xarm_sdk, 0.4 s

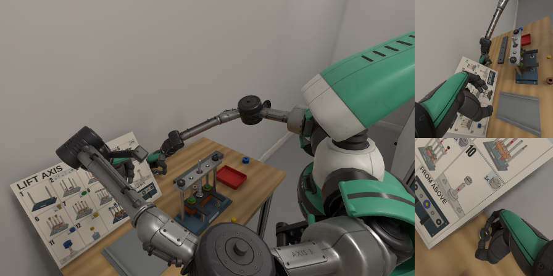R 709 -200 800, 0 -2 -100, 100 -3 0, 17, tips 17 25 106, 17 69 108, 6 45 63, -10 41 57, -22 41 52. L 602 159 1066, 2 -1 -100, -25 97 -1, 40, tips 15 -20 124, 24 -74 125, 7 -75 125, -10 -40 66, -21 -39 59. Base. Camera 273 554 1498, 22 -83 -51, -97 -26 1
right.set_servo_cartesian([708.5, -199.7, 800.1, 179.8, 1.0, 88.5])
right.set_gripper_position(151)
right.move_thumb(17.1, 24.8, 106.5)
right.move_index(17.4, 69.1, 107.9)
right.move_middle(6.4, 44.7, 63.4)
right.move_ring(-10.2, 41.3, 56.9)
right.move_little(-21.8, 41.4, 51.8)
left.set_servo_cartesian([602.0, 158.9, 1065.8, -179.4, 0.8, -165.3])
left.set_gripper_position(351)
left.move_thumb(15.4, -19.8, 124.2)
left.move_index(23.8, -74.2, 125.2)
left.move_middle(6.7, -74.7, 125.1)
left.move_ring(-9.9, -40.4, 65.9)
left.move_little(-21.3, -38.9, 59.3)
base.move(0.0, 0.0, 0.0)

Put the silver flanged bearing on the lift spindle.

right.set_servo_cartesian([651.6, -173.4, 868.8, 179.7, 1.0, 92.0])
right.set_gripper_position(16)
right.move_thumb(17.0, 32.9, 104.5)
right.move_index(18.0, 61.1, 104.7)
right.move_middle(6.4, 44.7, 63.2)
right.move_ring(-10.1, 43.0, 56.2)
right.move_little(-21.7, 41.4, 50.9)
left.set_servo_cartesian([601.9, 158.7, 1065.9, -179.4, 0.8, -165.3])
left.move_thumb(15.2, -19.7, 124.1)
left.move_index(23.8, -74.1, 125.2)
left.move_middle(6.7, -75.2, 125.0)
left.move_ring(-9.9, -40.4, 65.7)
left.move_little(-21.1, -38.9, 59.4)
